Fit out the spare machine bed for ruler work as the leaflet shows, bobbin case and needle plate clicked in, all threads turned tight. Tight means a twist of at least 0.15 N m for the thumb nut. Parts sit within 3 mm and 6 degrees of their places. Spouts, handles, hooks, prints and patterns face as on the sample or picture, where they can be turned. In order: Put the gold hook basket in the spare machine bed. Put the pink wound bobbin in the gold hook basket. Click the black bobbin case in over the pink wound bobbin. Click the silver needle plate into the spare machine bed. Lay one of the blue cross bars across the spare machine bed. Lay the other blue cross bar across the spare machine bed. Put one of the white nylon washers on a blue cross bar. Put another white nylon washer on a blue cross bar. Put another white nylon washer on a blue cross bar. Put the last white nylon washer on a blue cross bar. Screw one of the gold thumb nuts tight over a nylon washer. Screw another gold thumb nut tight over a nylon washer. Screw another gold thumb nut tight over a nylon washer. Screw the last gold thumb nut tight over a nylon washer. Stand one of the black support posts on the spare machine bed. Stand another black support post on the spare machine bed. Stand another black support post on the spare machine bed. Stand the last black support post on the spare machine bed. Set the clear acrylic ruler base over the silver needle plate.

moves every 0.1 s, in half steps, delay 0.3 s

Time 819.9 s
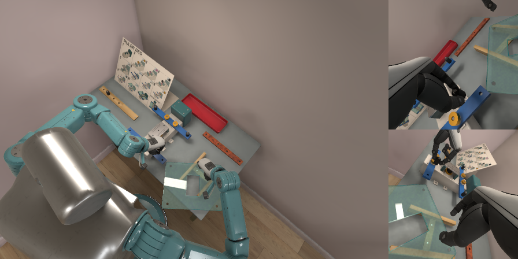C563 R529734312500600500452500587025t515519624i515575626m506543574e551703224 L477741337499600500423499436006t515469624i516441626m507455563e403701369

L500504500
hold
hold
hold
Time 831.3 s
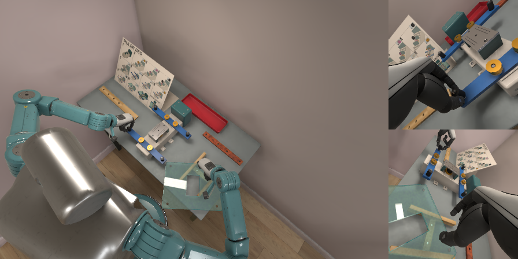C563 R529734313500600500452500587025t515519624i515575626m506543574e551703224 L435750372500600500434500425006t515469624i516441625m507456563e347694368

L500510500
hold
L500500500
hold
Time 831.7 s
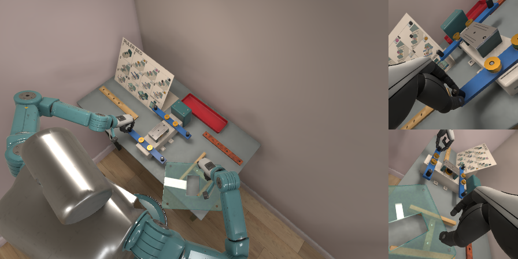C563 R529734313500600500452500587025t515519624i515575626m506543574e551703224 L435752372500600500434500425006t515469624i516441625m507456563e347695368

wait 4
Rt500498501i500502500 Lt502490497i502510497m500499500
Rt500493501i500507500 Lt501496499i501504499
Rt501488500i500513500 Lt500501500i500499500m500501500
Rt501487500i500513500 Lt500501500m500501500
Lt500502500i499499500
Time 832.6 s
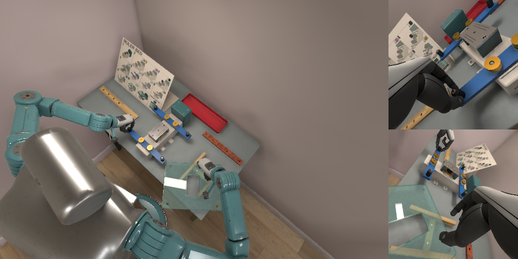C563 R529734313500600500452500587027t515517624i515576626m506543574e551703224 L435752372500600500434500425006t515469624i516441625m507456563e347695368

Rt500495500 Lt500502500i499498500
Lt500505500i500495500m500500501
Lt500506500i500491499m500500504
Lt501504501i500493500
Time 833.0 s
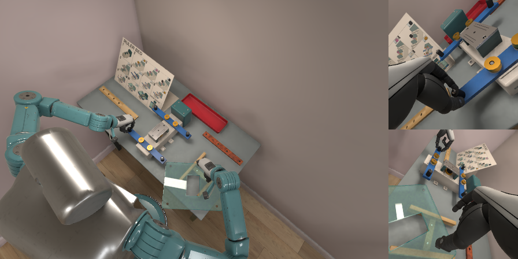C563 R529734313500600500452500587046t515505625i515589626m506543574e551703224 L435752372500600500434500425008t515471624i516439626m507456563e347695368

Lm499500508
L500498500
R499504499500488500500 L500486500m499500506
R496510496500474500500 L500470500m500500502
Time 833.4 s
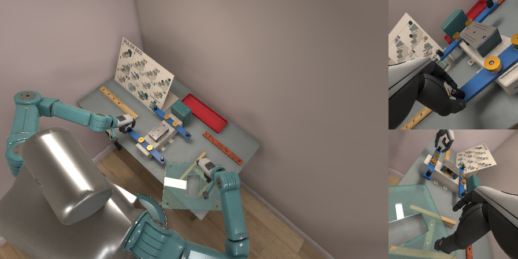C563 R529734313500600500452500587048t515503625i515590626m506543574e551703224 L435753372500600500434500425018t515477624i515431625m507456567e347695368

R494516495500460500500 L498460509m500500502
R491520495500450500500 L495458520
R490522493500444500500 L487464547
R490524493500442500500 L478472572
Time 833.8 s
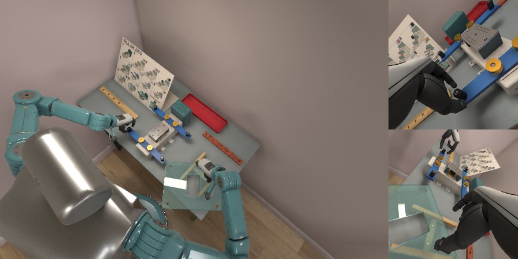C563 R529735312500600500441500581048t515503625i515590626m506543574e550704226 L435748372500600500434500425019t515477625i515430626m506457573e346693368

R491524492500442500500 L470480592
R491524492500442500500 L469484602
R491524492500442500500 L471488598
R491524492500442500500 L473492589500500500500
